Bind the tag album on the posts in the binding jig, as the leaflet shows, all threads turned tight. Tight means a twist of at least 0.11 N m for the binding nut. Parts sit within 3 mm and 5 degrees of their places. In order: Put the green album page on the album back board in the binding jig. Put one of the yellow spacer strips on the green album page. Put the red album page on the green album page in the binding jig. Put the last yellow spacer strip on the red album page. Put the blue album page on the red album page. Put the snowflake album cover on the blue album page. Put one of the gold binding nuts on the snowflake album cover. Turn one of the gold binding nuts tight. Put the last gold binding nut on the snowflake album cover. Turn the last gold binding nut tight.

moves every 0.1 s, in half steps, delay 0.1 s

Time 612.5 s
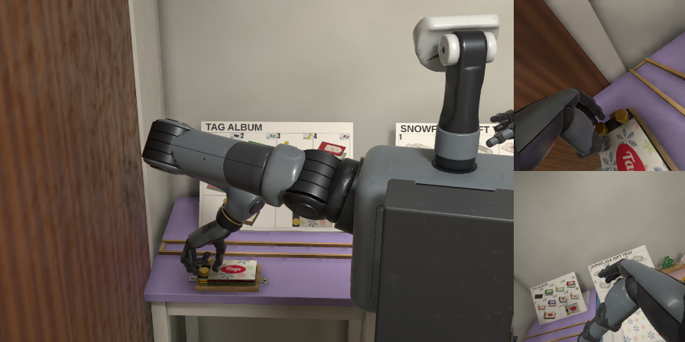C524 R626642607421551533539501592096t517487622i529606623m506607625r482607621e687680512 L468733621499600499600501501030t517477623i526430624m506430624r487460567e460629562

Lt500496500i500504500m500504500
hold
Li500504500m500501500
Lt500497500i500504500m500498500
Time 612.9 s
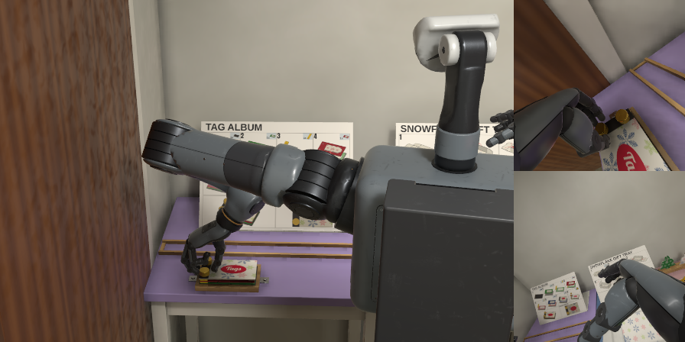C524 R626642607421551533539501592096t517487622i529606623m506607625r482607621e687680512 L468733621499600499600501501024t517473623i525434624m506433624r487460567e460629562

Lt500497500i500504500
Li500504500
Lt500497500i500499500
Lt500497500i500499500
hold
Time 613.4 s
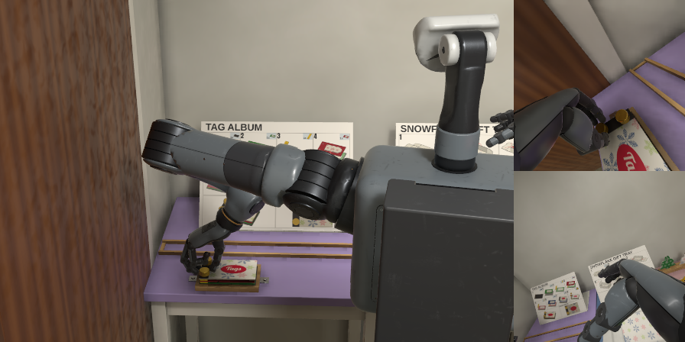C524 R626642607421551533539501592096t517487622i529606623m506607625r482607621e687680512 L468733621499600499600501501021t517470623i525435625m506430624r487460567e460629562

Li500504499m500502499
Lt500492497i499508498m500505498r500500497
Lt501491497
Lt501490497m500505499r500500497
Lt501488496i499507498m500505499r500500497
Lt501485495i499509497m500506498r500500497
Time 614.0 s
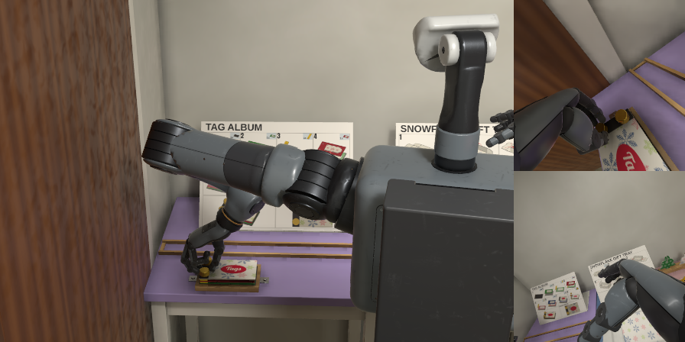C524 R626642607421551533539501592096t517487622i529606623m506607625r482607621e687680512 L468733621499600499600501501017t517468623i525437624m506433624r487460564e460629562

Lm500506498r500500497
Lm500507498r500500497
L501500498500512500500t502485495i499510497
L501502498500534500500t502482494i499511497m500509497r500499497
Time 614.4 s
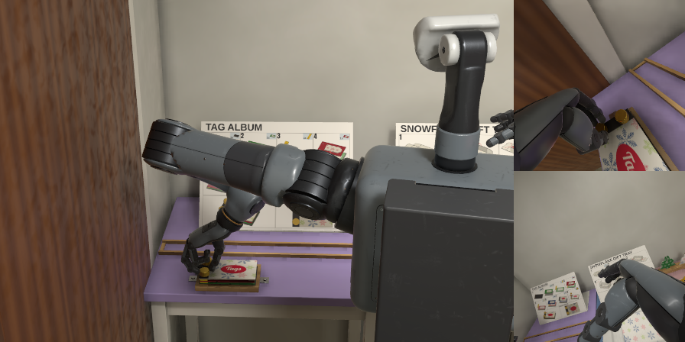C524 R626643608421551533539501592096t517487622i529606623m506607625r482607621e687680512 L468733621499600499600501500016t517467622i525438624m506433624r487460560e460629562

L501504496500552500500t503480493i499511497m500510496
L499502494500556500500t503479493m500511496
L499502494498556499500r500499499
L497504493498556499500t501480492m500513495
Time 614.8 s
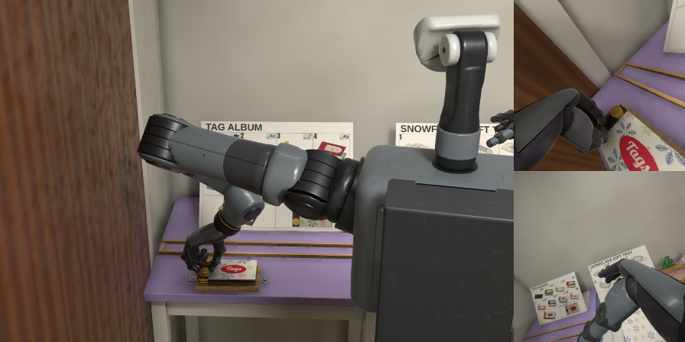C524 R626642607420551533539501592096t517487622i529606623m506607625r482607621e687680512 L469733622500600499593500464011t519464622i524443623m506433624r487459558e458624557

L497504493500544500500
L496504492500522500500t498483493m500515495r500499499
Lt499486494i500505498m500511496
Lt499485494i500506498
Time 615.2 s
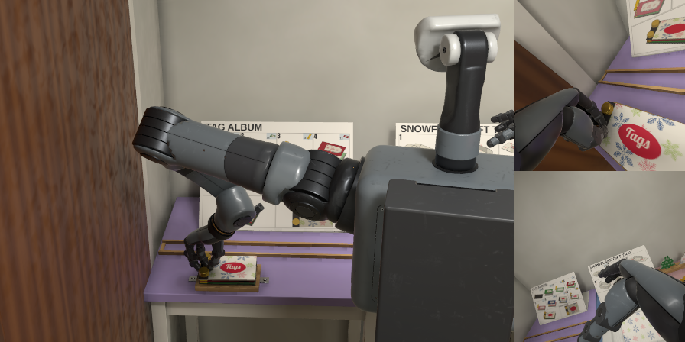C524 R626643607420551533539501592096t517487622i529606623m506607625r482607621e687680512 L469733622500600499581499442001t521459620i524447622m506435623r486458557e458621554

Lm500511496
L496504492t499492497i500503499m500506498
L496502492t500501500i500500499m500501500
L495502494i500499500m500499500
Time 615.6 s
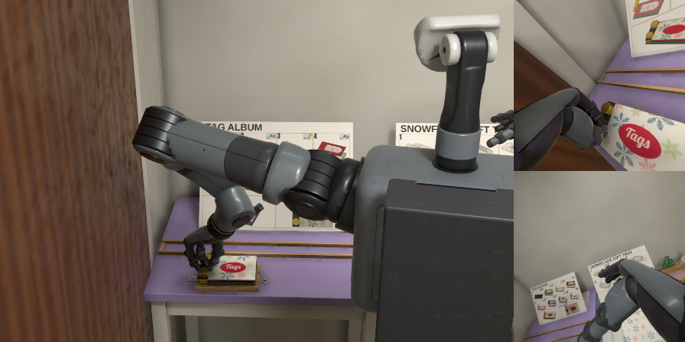C524 R626643608420551533539501592096t517487622i529606623m506607625r482607621e687680512 L469733621500600499581499442002t521459621i524447622m506435624r486457556e458620554

L495502494t500502500i500498500m500498500
Lt499502500i500497501m500498500
Lt498503500i500497500m500497500
Lt496514502i501486502m500492500r500501504
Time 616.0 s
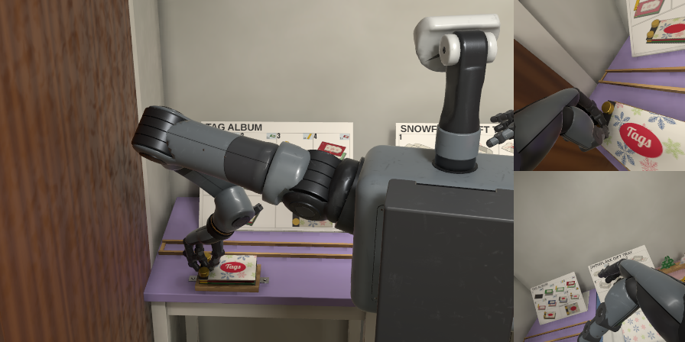C524 R626643608420551533539501592096t517487622i529606623m506607625r482607621e687680512 L469733621500600499582499442006t523461621i524445622m506432624r486457556e457620554

Lt494519502i502481502m500493500r500502506
Lt493521502i502481502m500496500r500503507
Lt496511501i501491501m500501500r500501506
Lt499502501i500500501r500500504
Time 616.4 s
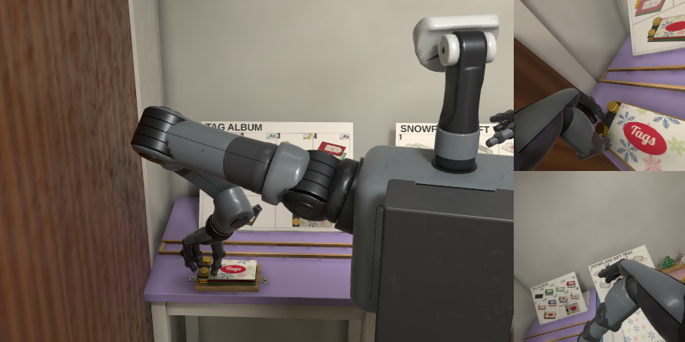C524 R626642607420551533539501592096t517487622i529606623m506607625r482607621e687680512 L468734620500600499582499442040t516482623i526425624m506426624r487460563e457620554

R503500499 L502498501t500497500r500500503
hold
L502500501
Lt500498501i500502500m500501501
L500498500500488500500t501498500i500503499m500501500
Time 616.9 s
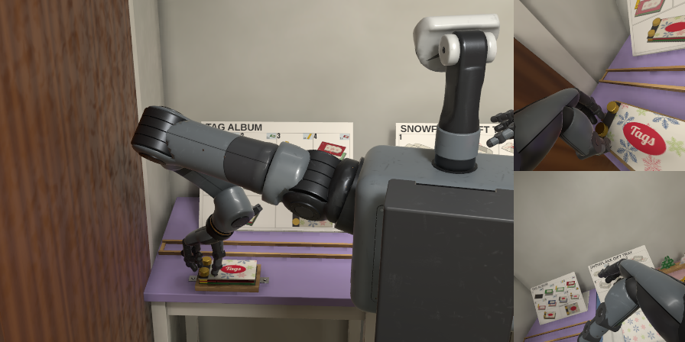C524 R626642607420551533539501592096t517487622i529606623m506607625r482607621e687680512 L468733621500600499582499442035t516479623i526428625m506428624r487460566e457620554

R499500502 L497496501500472500500t501491499i500506499m500504499r500500498
L499496502500446500500t500498500i500502500m500501500r500500501
L501498503500426500500t500494499i500503500m500503500r500500499e512534540
R500500500 L501502503499428502500t500503501i500498501m500500501r500500501
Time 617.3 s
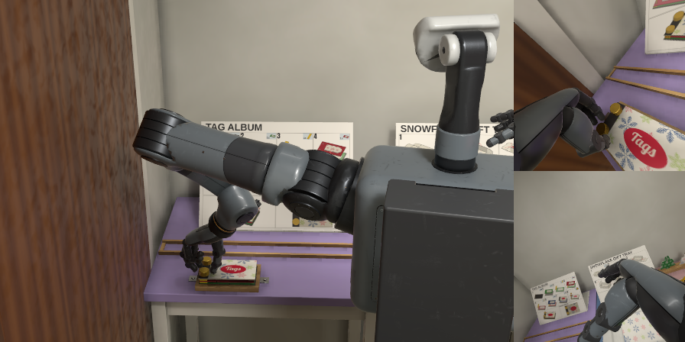C524 R626642607421551533539501592096t517487622i529606623m506607625r482607621e687679512 L468733621500600499595499468026t517474623i525432624m506430624r487460566e459625559

L501506503499444502500i500498500
L498504499500468500500
L498500499500488500500
hold
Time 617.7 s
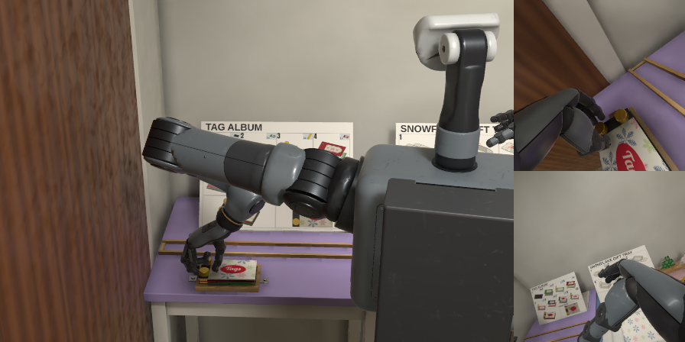C524 R626642608421551533539501592096t517487622i529606623m506607625r482607621e687679511 L468733621500600499600500503029t517476624i526430625m506430625r487460566e460629563

hold
Lt500497500i500502500m500503500
Lt500494500i500505500m500505500
Lm500505500
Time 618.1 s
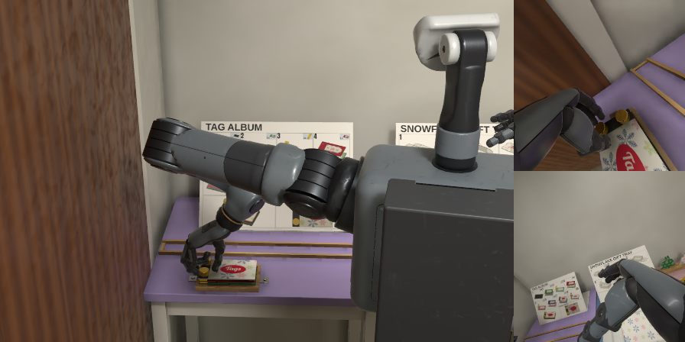C524 R626642607421551533539501592096t517487622i529606623m506607625r482607621e687679511 L468733621500600499600500503028t517475624i526431625m506431625r487460566e460629563

Lt500494500i500505500m500500499
Lt500495500i500505500
Lt500500499i500505500
Lt500496499i500502500m500502500
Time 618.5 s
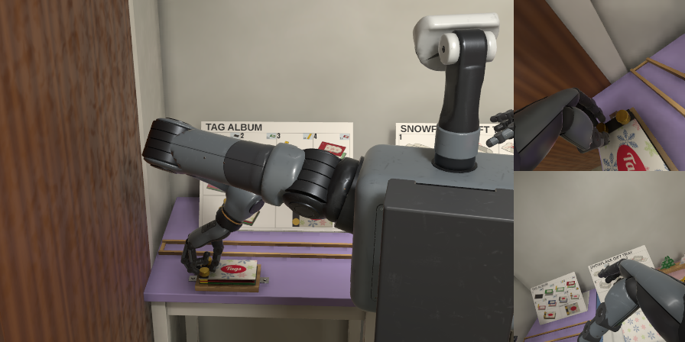C524 R626642607421551533539501592096t517487622i529606623m506607625r482607621e687679511 L468733621500600499600500503019t517470624i525436625m506432624r487460566e460629563

Lt501486496i500506498m500507499r500500498
Lt502480494i499508497m500510498r500500497
Li499508497m500508497
Li499509497m500509497r500500497
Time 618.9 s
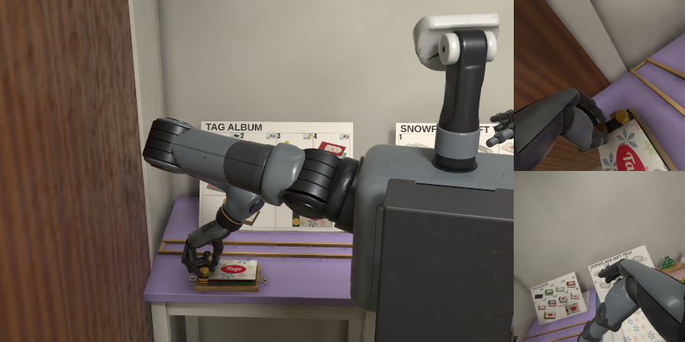C524 R626642607421551533539501592096t517487622i529606623m506607625r482607621e687679511 L468733621500600499600500503016t517468623i525437625m506434625r487460564e460629563

Lr500500497
hold
Lr500500497
hold
L500500500500502500500
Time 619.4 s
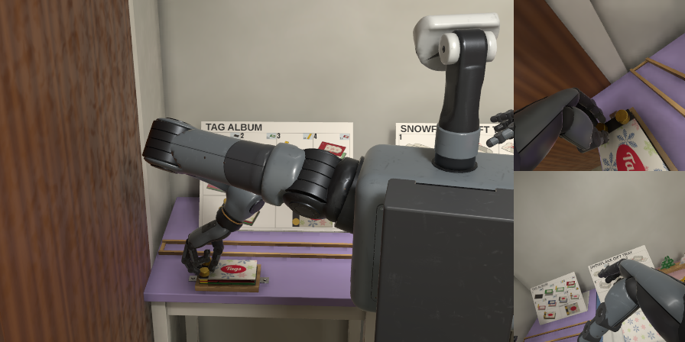C524 R626642607421551533539501592096t517487622i529606623m506607625r482607621e687679511 L468733621500600499600500503016t517468623i525437624m506434625r487460560e460629563

L501502498500522500500m500509496r500499498
L501504498500544500500
L502504497500554500500t501481493m500510496r500499498
L501502496500556500500t501479492i499509497m500511496r500499499
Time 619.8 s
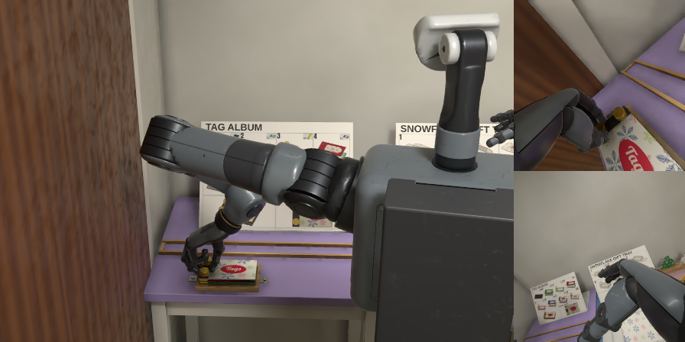C524 R626642607420551533539501592096t517487622i529606623m506607625r482607621e687679511 L468734621500600499597500477014t519467623i525439624m506434624r487459558e459626560

L501502496500556500500t500477491i499510496m500513495r500499499
L499502494500552500500t500477491i499509497r500499499
L497502493500536500500m500515494r500499499
L496502495t499479492i500504499
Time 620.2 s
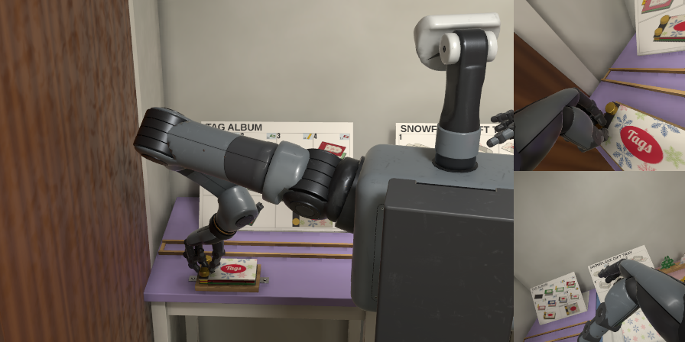C524 R626642607420551533539501592096t517487622i529606623m506607625r482607621e687679511 L469734621500600500583500444003t520460621i524447621m506434624r486458557e458621555

Lt500482492i500503499m500513495
hold
hold
L495502494t499491497i500502500m500507498
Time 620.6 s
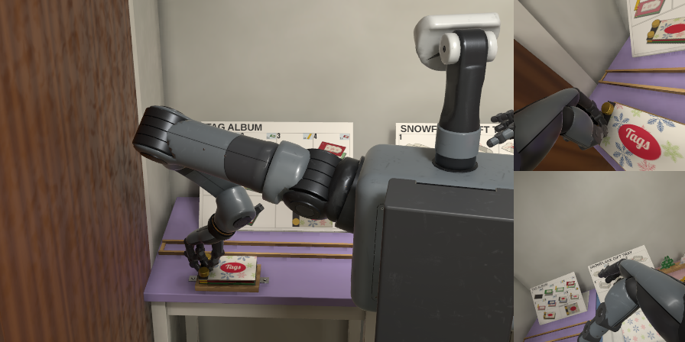C524 R626643608420551533539501592096t517487622i529606623m506607625r482607621e687679511 L469734621500600500582500443001t521458621i524446622m506435624r486457556e458621555

L495500494t500499500i500501500m500501500
Lt500501500i500499500m500499500
Lt499502500i500498500m500498500
Lt499502500i500497500m500498500
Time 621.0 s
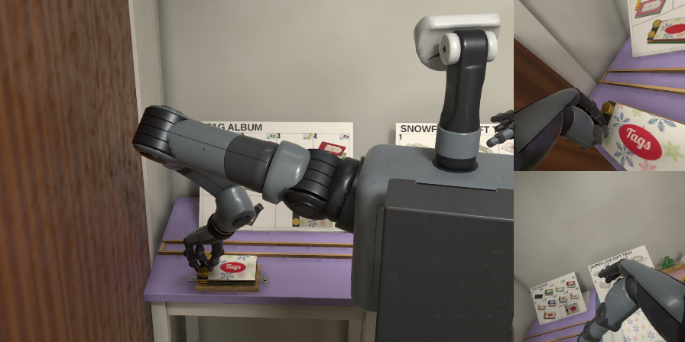C524 R626642607420551533539501592096t517487622i529606623m506607625r482607621e687679511 L469733621500600500582500443005t522461622i524445622m506433624r486457556e458620554

Lt499502500i500497500m500497500
Lt497513501i501488502m500492500r500501503
Lt494519501i502483502m500493500r500502506
Lt493521501i502481502m500496500r500502508
Lt495513501i501490502m500501501
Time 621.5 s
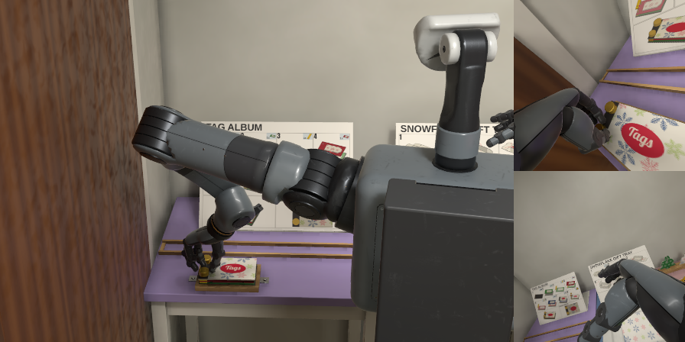C524 R626642608420551533539501592096t517487622i529606623m506607625r482607621e687679512 L468734620500600499582500443028t519474623i525432623m506426624r487459560e457620554

Lt499503501i500498501m500502500r500500505
L502498501t501497500r500500503
Lt501496500i500503500
L502500501
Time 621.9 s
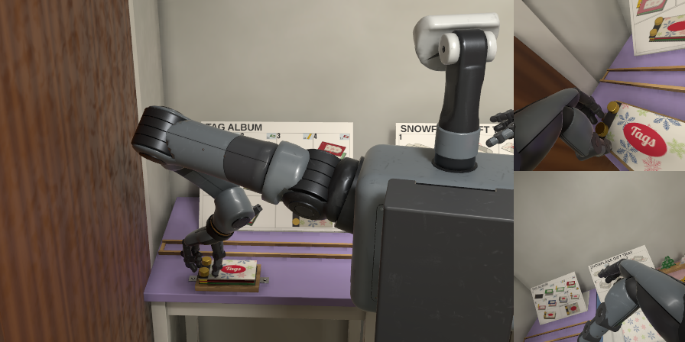C524 R626642608420551533539501592096t517487622i529606623m506607625r482607621e687679512 L468733621500600499582500443036t517480623i526427625m506428624r487460566e457620554

L500500500500494500500t500500501
L500498500500482500500t500495499i500503499m500503499r500500499
L499496502500464500500t500499500i500502500m500501500r500500501
L499496502500444500500t500496499i500503500m500501500r500501500
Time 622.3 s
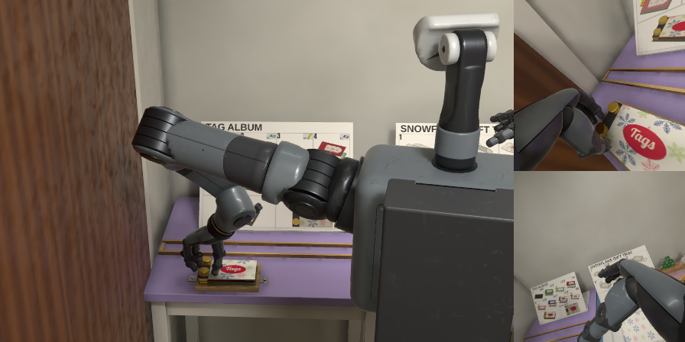C524 R626642607421551533539501592096t517487622i529606623m506607625r482607621e687679511 L468733621500600499588500452032t517477623i526429624m506429624r487460566e458622556

L499500502500434500500t501490498i500505499m500504499r500500498
L501504503500442500500t500500501i500501500m500500501r500500499
L499504502500460500500t500502501i500499500m500500501r500500501
L500502500500480500500
